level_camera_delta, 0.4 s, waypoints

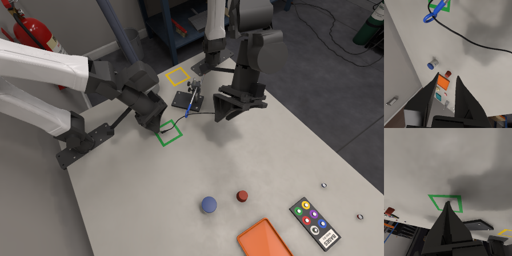R -158 559 299, 46 89 -4, -49 29 82, 2. L 57 447 275, -18 79 -59, 78 48 40, 40. Camera 584, -6 88 48, 100 6 0

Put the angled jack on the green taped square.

R500500500500500500513 L500500500
